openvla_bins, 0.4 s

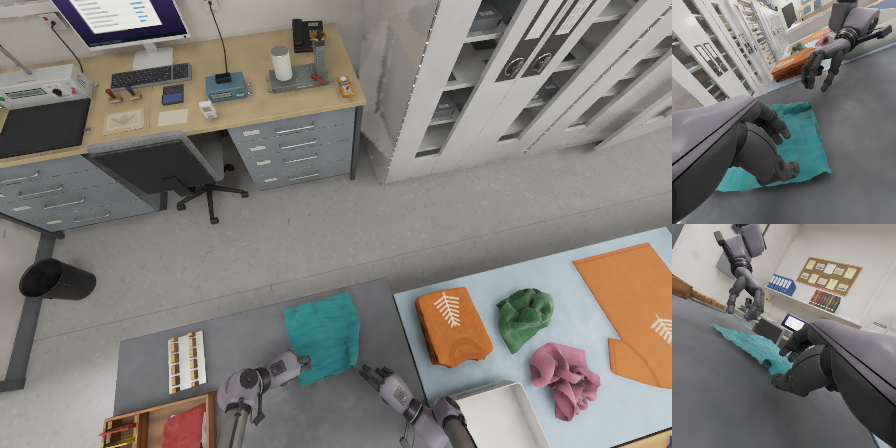R 109 507 854, -55 -2 83, -51 -79 -35, 32, tips 17 38 125, 24 85 126, 5 85 125, -11 40 66, -27 37 59. L -116 472 830, 26 47 85, -82 57 -7, 36, tips 15 -22 125, 23 -72 125, 5 -72 126, -11 -40 66, -27 -38 59. Base. Camera 1819, 0 -41 -91

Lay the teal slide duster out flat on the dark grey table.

120 123 130 128 122 115 88 128 128 128 128 128 128 128 128 128 128 128 128 128 128 128 128 128 128 128 128 128 95 128 128 128 128 128 128 128 128 128 128 128 128 128 128 128 129 127 114
